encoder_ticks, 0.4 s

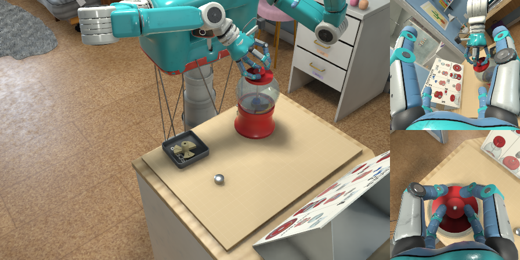R joints 108 65 -83 122 -99 46 -1, 468 -65 236, 49 53 -69, 20 -84 -50, 38, tips 0 -23 121, 18 0 119, 0 28 122, -28 0 122. L joints 57 31 12 133 -95 80 -76, 375 118 410, 35 -93 -7, -94 -35 0, 126, tips 0 73 123, 73 0 123, 0 -73 123, -73 0 123. Torso joints 377. Camera 1170 -707 863, -64 37 -68, 53 85 -4
3275,2783,1106,3441,923,2566,2041,38,0,-23,121,18,0,119,0,28,122,-28,0,122,2695,2400,2182,3556,962,2961,1180,126,0,73,123,73,0,123,0,-73,123,-73,0,123,377

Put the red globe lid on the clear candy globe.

3276,2782,1106,3434,939,2568,2022,45,0,-34,123,32,0,122,0,31,122,-32,0,122,2696,2400,2182,3555,962,2961,1180,126,0,73,123,73,0,123,0,-73,123,-73,0,123,377
